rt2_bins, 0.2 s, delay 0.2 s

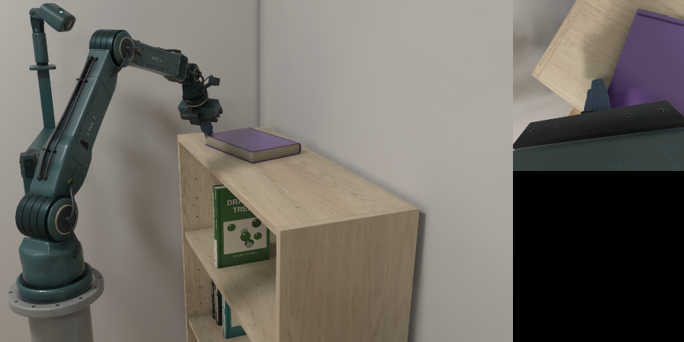R 448 461 1074, 36 37 -86, 72 -70 0, 0. Camera 25 -1016 1438, 34 89 -30, 93 -36 0

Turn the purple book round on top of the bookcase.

0 123 101 128 128 128 121 255
